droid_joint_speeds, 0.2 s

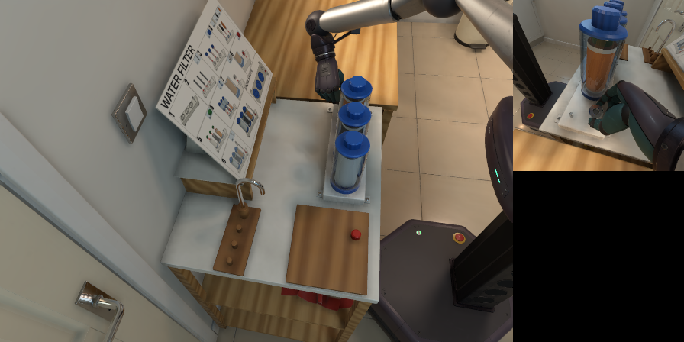R joints 54 89 43 42 -23 98 -104, 455 -277 63, -46 5 -89, 8 100 1, 12, tips 17 28 125, 15 67 125, 7 44 65, -10 41 59, -21 41 53. Torso joints 800. Base. Camera 484 547 868, 19 -54 -82, -98 -20 -9

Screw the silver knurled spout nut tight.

[0.00, 0.00, 0.00, 0.00, 0.00, 0.00, 0.00, 1.00, 0.000, 0.000, 0.000, 0.000, 0.000, 0.000, 0.000, 0.001, -0.008, 0.000, 0.002, -0.007, -0.005, 0.004, -0.006, 0.000, 0.000, 0.000, 0.00]
